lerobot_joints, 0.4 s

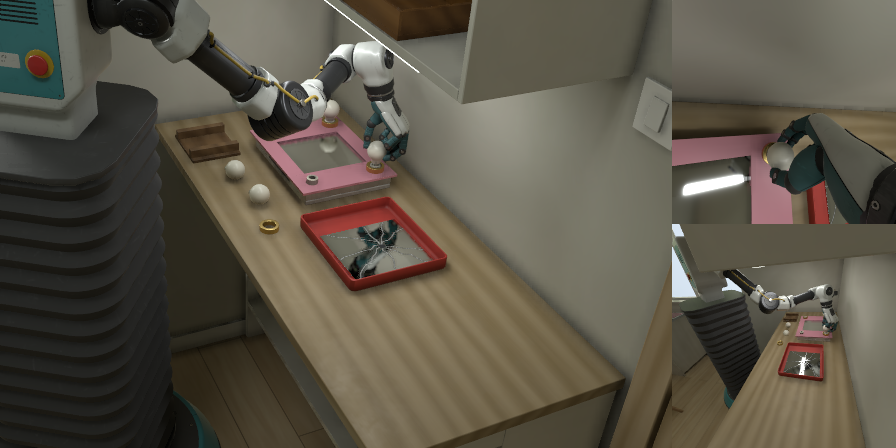R joints 23 36 67 18 -90 77, 437 -545 95, 0 38 -93, -1 -93 -38, 35, tips 16 23 124, 24 73 125, 6 72 125, -10 43 56, -22 42 51. Torso joints 431. Base. Camera -1297 -669 1033, 83 10 -55, 16 -99 6
{"j1.pos": 23.4, "j2.pos": 35.5, "j3.pos": 66.6, "j4.pos": 17.7, "j5.pos": -90.3, "j6.pos": 76.7, "grip.pos": 37, "thumb_x.pos": 15.6, "thumb_y.pos": 22.7, "thumb_z.pos": 124.0, "index_x.pos": 23.7, "index_y.pos": 73.3, "index_z.pos": 125.5, "middle_x.pos": 6.0, "middle_y.pos": 72.5, "middle_z.pos": 125.5, "ring_x.pos": -10.2, "ring_y.pos": 43.0, "ring_z.pos": 55.7, "little_x.pos": -22.1, "little_y.pos": 42.0, "little_z.pos": 50.7, "t1.pos": 430.8, "forward.pos": 0.0, "left.pos": 0.0, "turn_left.pos": 0.0}

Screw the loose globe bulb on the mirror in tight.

{"j1.pos": 24.8, "j2.pos": 34.4, "j3.pos": 65.2, "j4.pos": 15.6, "j5.pos": -93.7, "j6.pos": 90.4, "grip.pos": 43, "thumb_x.pos": 15.5, "thumb_y.pos": 18.8, "thumb_z.pos": 124.1, "index_x.pos": 23.7, "index_y.pos": 77.7, "index_z.pos": 125.8, "middle_x.pos": 6.1, "middle_y.pos": 76.9, "middle_z.pos": 125.8, "ring_x.pos": -10.3, "ring_y.pos": 43.3, "ring_z.pos": 55.6, "little_x.pos": -21.7, "little_y.pos": 42.0, "little_z.pos": 50.7, "t1.pos": 430.8, "forward.pos": 0.1, "left.pos": 0.1, "turn_left.pos": 0.0}
